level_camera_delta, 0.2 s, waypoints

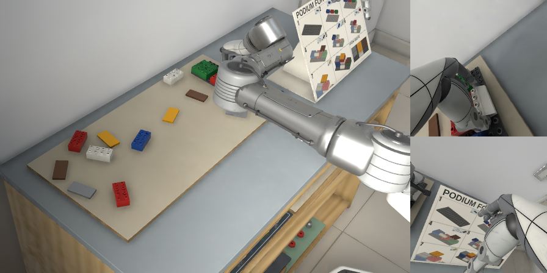R 493 680 1388, 0 100 0, -54 0 84, 104, tips 9 -10 133, 25 112 135, 7 113 135, -11 113 131. L 173 942 1387, -1 100 -1, 78 0 -63, 38, tips 12 -13 134, 17 -86 135, 7 -49 68, -11 -46 60. Base. Camera 979, 6 66 75, 100 -9 0

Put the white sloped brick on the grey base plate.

R499501501 L501510500499500500485t501482497i501518497m500500500r500500500 B500500500
